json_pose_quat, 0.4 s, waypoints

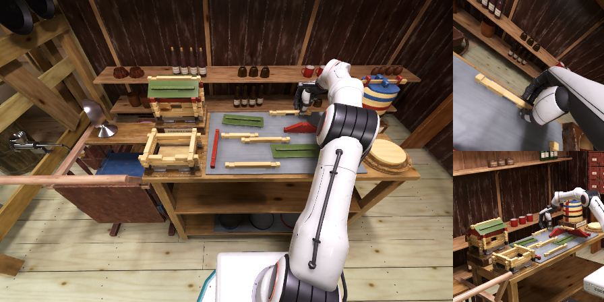R 845 -239 45, 0 0 -100, 100 0 0, 25, tips 21 43 177, 33 90 178, 9 90 178, -14 57 94, -30 56 85. Base. Camera 22 155 634, 67 0 -74, -1 -100 0
{"arm": {"position": [0.845, -0.239, 0.045], "rotation": [0.000, -0.706, -0.709, 0.000], "gripper": 0.025, "thumb": [0.021, 0.043, 0.177], "index": [0.033, 0.090, 0.178], "middle": [0.009, 0.090, 0.178], "ring": [-0.014, 0.057, 0.094], "little": [-0.030, 0.056, 0.085]}, "base": [0.000, 0.000, 0.000]}

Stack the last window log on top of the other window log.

{"arm": {"position": [0.845, -0.239, 0.035], "rotation": [-0.002, -0.710, -0.704, 0.000], "thumb": [0.021, 0.044, 0.177], "little": [-0.030, 0.056, 0.084]}, "base": [0.000, 0.000, 0.001]}
